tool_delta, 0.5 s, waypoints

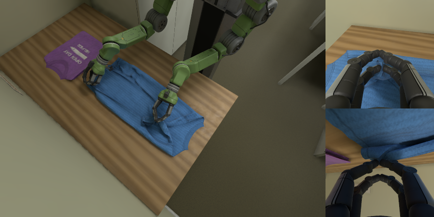R -408 781 516, -63 66 -41, 54 0 -84, 0, tips 18 -8 144, 18 7 143, -18 5 143, -18 -5 143. L -13 748 285, -43 46 -78, -88 0 48, 0, tips 18 3 147, 18 -6 148, -18 -2 146, -18 13 145. Base. Camera 1576, 1 91 41, 100 -1 0

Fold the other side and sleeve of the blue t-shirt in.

R504499499501498500500t500524486i500466477m500468478r500531478 L489499498500503499500t500468477i500545464m500539468r500459473 B500500500
